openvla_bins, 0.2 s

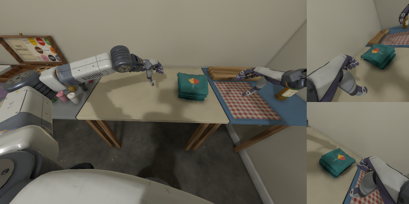R 419 -78 486, -23 41 88, -8 -91 40, 74, tips 15 2 124, 21 91 126, 4 92 125, -13 92 122, -27 90 109. L 18 -132 547, 34 51 79, -52 80 -30, 74, tips 15 -2 124, 21 -91 125, 4 -91 125, -13 -92 122, -27 -91 109. Base. Camera 512, 0 -67 -75

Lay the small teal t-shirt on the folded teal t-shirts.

done
